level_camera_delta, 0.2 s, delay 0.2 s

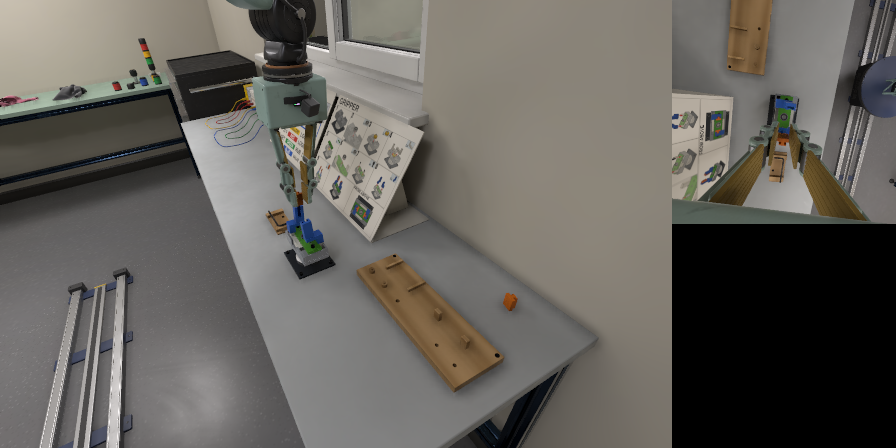R -112 370 642, -6 100 -3, -89 -7 -45, 21. Base. Camera 557, -5 58 81, 100 8 0

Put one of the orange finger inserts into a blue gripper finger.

R502509500500499499492 B500500500
